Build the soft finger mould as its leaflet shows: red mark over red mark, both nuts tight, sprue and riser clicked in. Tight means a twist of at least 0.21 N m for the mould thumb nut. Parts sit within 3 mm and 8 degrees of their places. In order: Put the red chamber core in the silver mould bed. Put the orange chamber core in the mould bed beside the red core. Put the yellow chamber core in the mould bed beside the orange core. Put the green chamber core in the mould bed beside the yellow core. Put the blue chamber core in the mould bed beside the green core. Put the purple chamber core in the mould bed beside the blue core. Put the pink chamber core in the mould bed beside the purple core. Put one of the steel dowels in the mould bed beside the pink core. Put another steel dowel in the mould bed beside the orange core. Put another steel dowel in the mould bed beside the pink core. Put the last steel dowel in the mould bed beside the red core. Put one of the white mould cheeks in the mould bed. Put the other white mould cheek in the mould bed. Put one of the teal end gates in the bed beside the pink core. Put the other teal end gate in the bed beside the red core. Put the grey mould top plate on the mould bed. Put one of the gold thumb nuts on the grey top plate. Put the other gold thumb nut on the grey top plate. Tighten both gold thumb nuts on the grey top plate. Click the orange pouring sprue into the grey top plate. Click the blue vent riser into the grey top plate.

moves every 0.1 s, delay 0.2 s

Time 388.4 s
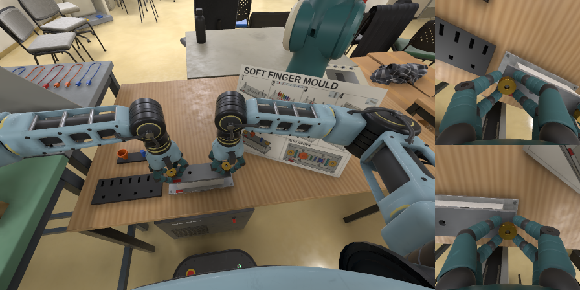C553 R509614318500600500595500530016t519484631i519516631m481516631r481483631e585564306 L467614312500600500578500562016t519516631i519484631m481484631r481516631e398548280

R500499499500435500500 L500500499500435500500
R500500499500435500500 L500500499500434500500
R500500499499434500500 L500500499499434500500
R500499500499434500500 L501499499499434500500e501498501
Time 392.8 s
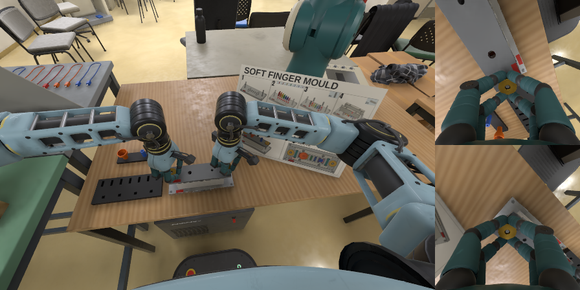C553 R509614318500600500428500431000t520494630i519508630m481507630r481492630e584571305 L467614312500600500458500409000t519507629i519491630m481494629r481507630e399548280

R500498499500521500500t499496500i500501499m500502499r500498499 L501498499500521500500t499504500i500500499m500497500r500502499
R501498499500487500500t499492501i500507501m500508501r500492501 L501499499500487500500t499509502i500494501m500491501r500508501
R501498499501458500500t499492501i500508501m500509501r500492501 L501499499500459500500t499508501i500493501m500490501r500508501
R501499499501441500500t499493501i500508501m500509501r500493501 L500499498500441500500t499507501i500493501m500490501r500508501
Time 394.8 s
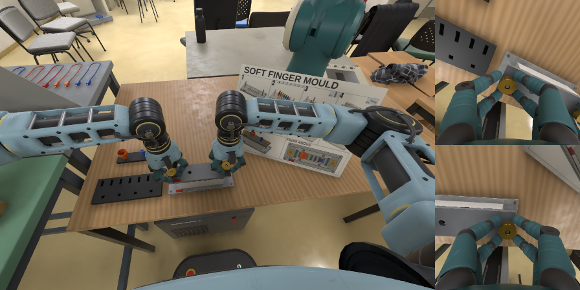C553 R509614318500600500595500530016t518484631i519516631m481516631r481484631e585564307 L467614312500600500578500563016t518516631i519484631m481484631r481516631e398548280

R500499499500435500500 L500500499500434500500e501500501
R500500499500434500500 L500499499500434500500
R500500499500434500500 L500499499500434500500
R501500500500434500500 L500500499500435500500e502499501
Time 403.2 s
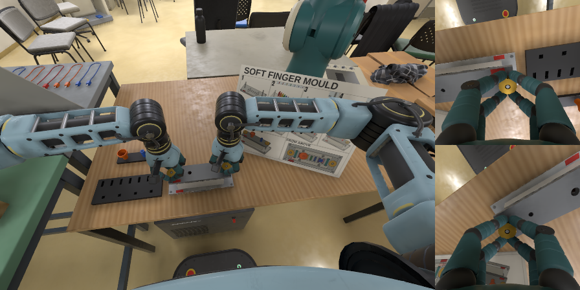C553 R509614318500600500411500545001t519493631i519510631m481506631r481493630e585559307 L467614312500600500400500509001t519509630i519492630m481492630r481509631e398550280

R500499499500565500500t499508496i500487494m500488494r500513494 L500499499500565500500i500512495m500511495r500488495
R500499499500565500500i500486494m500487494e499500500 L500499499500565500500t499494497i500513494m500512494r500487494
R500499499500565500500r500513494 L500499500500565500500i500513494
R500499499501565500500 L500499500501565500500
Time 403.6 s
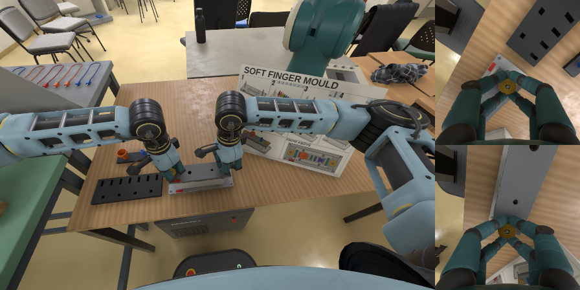C553 R509614318500600499469501595000t519493630i519509631m481506630r481493630e585560307 L467614312500600500437500577000t519509630i519492630m481493630r481508630e398549280

R500499499501566500500e499502500 L501499500501565500500e501497501
R500499499500566500500 L501499499500565500500
R500499499500565500500 L501499500500566500500
R500499499500565500500 L501499500500566500500
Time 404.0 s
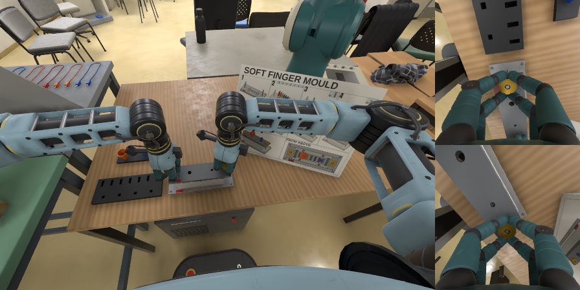C553 R510614318500600500547500588000t519494630i519508631m481506630r481493630e585561307 L467614312500600500512500599000t519508629i519492630m481493630r481508630e398549280

R499499499500565500500 L501498500501565500500
R499499500500565500500 L501498499500565500500
R500499500500565500500 L501499499500565499500e500498500
R500499500501565500500e498507499 L501499500500565499500
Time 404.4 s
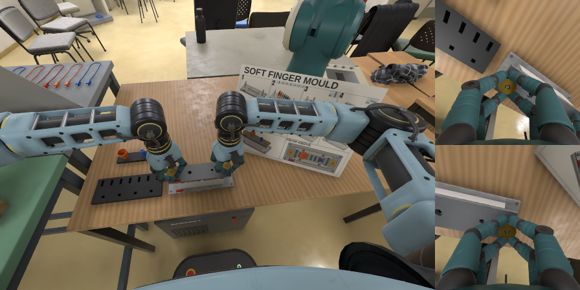C553 R510614318500600500597500526000t519494630i519509631m481506631r481493630e585562307 L467614312500600500580501559000t519508629i519492630m481493630r481508630e399548280

R500499500501566500500 L501499500500565499500
R500499500500566500500 L501498499500566500500
R500498500500565500500 L501498499500566500500e500497500
R500498500500565500500 L501499499500565500500
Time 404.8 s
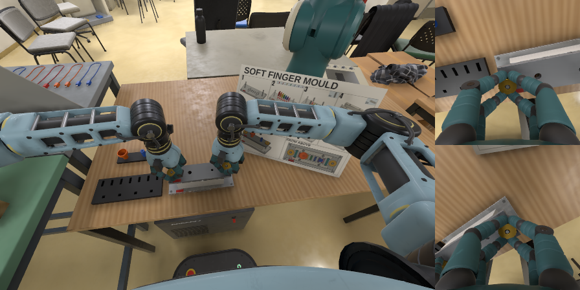C553 R510614318500600500585500448000t519494630i519509631m481506631r481493630e585565306 L467614312500600499598500483000t519508629i519492630m481493630r481508630e399548280

R500499500500565500500 L501498499500565500500
R500499500500565500500 L501498499500565499500
R500499500500565499500 L501499499500565499500e500498500
R500498500500565499500 L501499499500565500500
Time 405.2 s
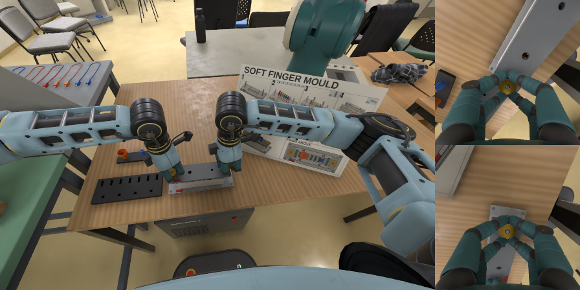C553 R509614318500600500521500402000t519494630i519509631m481506631r481493630e585567306 L467614312499600500555500416000t519508629i519492630m481493630r481508630e399547280

R501498500500566500500 L501498499500566500500
R501499500501566500500 L501498499500566500500
R501499500500566500500 L501498499500565500500
R501498500500562500500 L501498499500562500500t500494498
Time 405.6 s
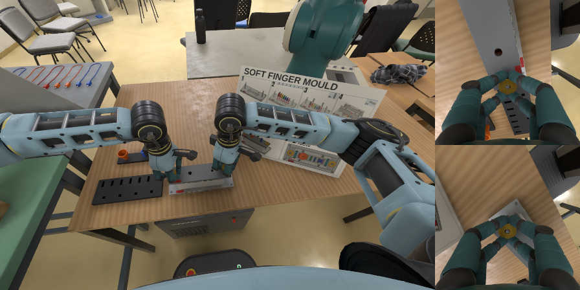C553 R509615318500600500443500418000t519494630i519509631m481506631r481493630e584570305 L467615312500600500477500403000t519508629i519492630m481493630r481508630e399548280

R501498500500544500500t499503498i500491495m500492495r500508496 L501498499500545500500t500497499i500508496m500507496r500492496
R501498499500521500500t499496500i500500499m500502499r500498499 L501498499500521500500t500503500i500499499m500498499r500501499
R501498499500487500500t499491501i500506500m500509500r500491501 L501499499500486500500t499507502i500493501m500492501r500507501
R501499499500459500500t499491501i500507500m500509501r500490501 L500499499500458500500t499507502i500492501m500491502r500507501e502497501
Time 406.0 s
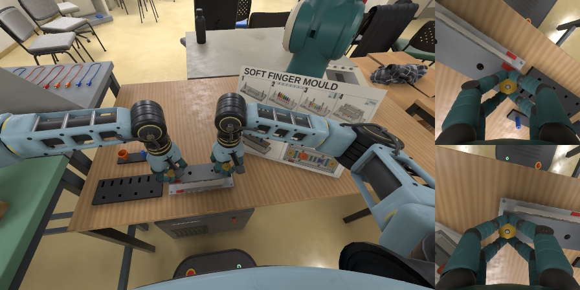C553 R509615318500600500404500471000t519493630i519509631m481507630r481493630e584573304 L467615312500600500421500438001t519509630i519492630m481493630r481509630e399549280

R501499499501441500500t499492501i500507500m500509501r500491501 L500499499500441500500t499506502i500492501m500491502r500507501
R500499499500435500500t500497500i500504500 L500499499500436500500t500503500i500496500m500496500r500506500
R500499499500434500500i500501500m500502500r500499500 L500499499500435500500t500501500i500499500m500499500r500502500
R500500500500434500500t500501500i500499500r500501500 L500500499500434500500t500499500
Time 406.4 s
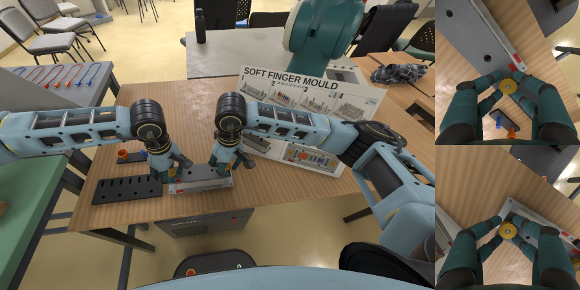C553 R509614318500600500429500429018t518483631i519516631m481516631r481484631e584572305 L467615312500600500460500408016t518516632i519484631m481484631r481516631e399547280

R500500499500435500500t500501500m500499500 L500500499500434500500t500499500r500498500
R500499499501435500500 L500499499500434500500e500499500
R501499499501435500500 L500499499500435500500r500499500
R501499499500434500500 L500499499500435500500
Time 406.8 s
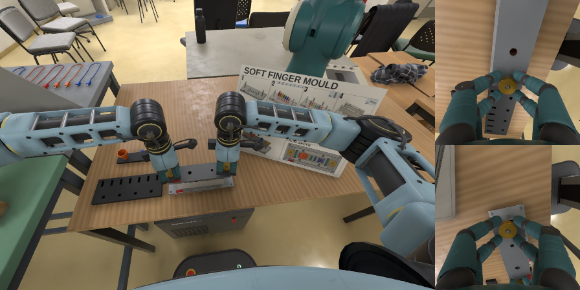C553 R509614318500600500503500400017t519483631i519516631m481517631r481484631e584569305 L467615312500600500540500408016t518516631i519484631m481484631r481517631e399548280

R500499499500434500500 L501500499500435500500
R500499499500434500500 L500500499500434500500
R500500499500435500500 L500499499500434500500e500499500
R500500499500435500500 L500499499500434501500
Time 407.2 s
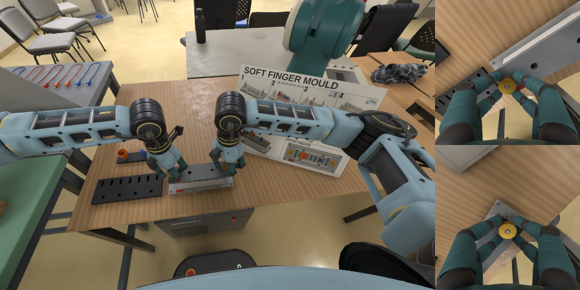C553 R509614318500600500575500434016t519484631i519516631m481516631r481484631e584566306 L467614312500600500594500466016t518516631i519484631m481484631r481516631e398548280

R500499499500435501500 L501499499500435501500
R501499499500434501500 L501500499500435500500
R501499499500434500500 L500500499500435500500
R500500499500434500500 L500500499500434500500e500500500
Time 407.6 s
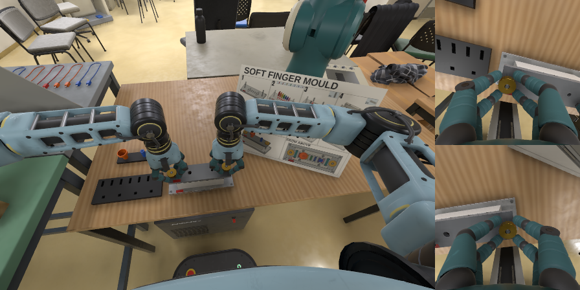C553 R509614318500600500600500510016t519484631i519516631m481516631r481484631e585564307 L467614312500600500589500545016t518516631i519484631m481484631r481516631e399548280

R500499499500435500500 L500500499500434500500
R500499500500435500500 L500499499500434500500
R500499500500435500500 L500499499500435500500
R500500499500434500500 L500499499500435500500
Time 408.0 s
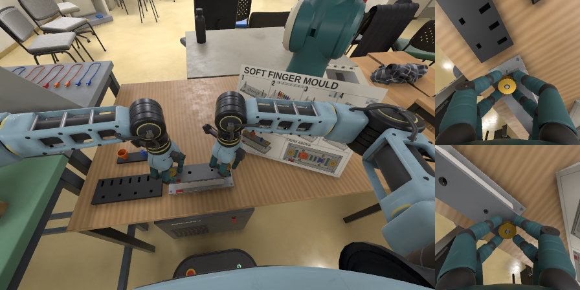C553 R509614318500600500561500579016t519484631i519516631m481516631r481484631e585562307 L467614312501600500528500596016t518516631i519484631m481484631r481516631e398548280

R500500499500434500500 L500500499500435500500e502499501
R501500499500434500500e500493501 L501500499500434500500
R501499499499435500500 L501499499499434500500
R500499499500435500500t500505500i500496500m500495500r500505500 L501499499499434500500t500494500i500505500m500505500r500495500
